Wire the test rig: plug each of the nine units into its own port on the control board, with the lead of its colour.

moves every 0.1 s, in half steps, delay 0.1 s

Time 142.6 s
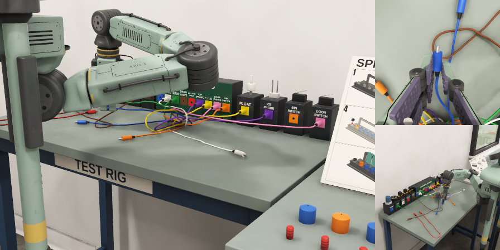C515 R441576599497599512506488599011e505536529

R526462544496568502500e483450518
R525472545499564502500e482454517
R525480543499560502500e483460515
R531486551498568503500e483466522
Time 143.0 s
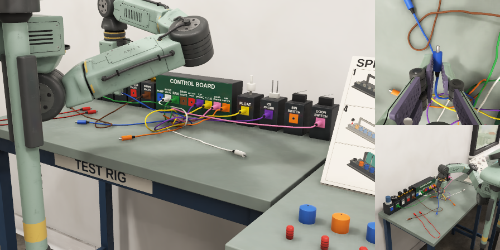C515 R446566608501600510557492582011e501523533

R536492562498580503500e481474536
R536504565501582503500e490504544
R538514563501582503500
R532522553501572503500
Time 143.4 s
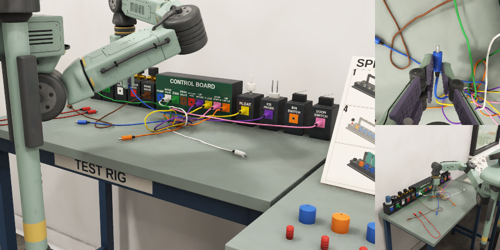C515 R453565621503600507593495537011e497519541

R525524545503564502500
R524528544503564502500e492502523
R529534548502568504500e495518530
R534542554503572502500e499538538
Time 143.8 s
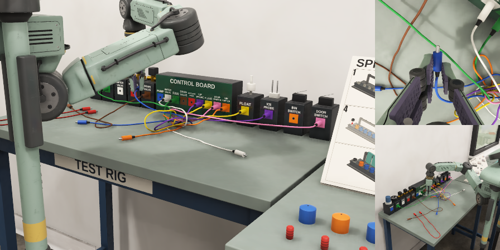C515 R459570632503600506599498486011e495520547

R533546555503568502500e496534538
R529542548503542502500e495522530
R523532534
R514520519
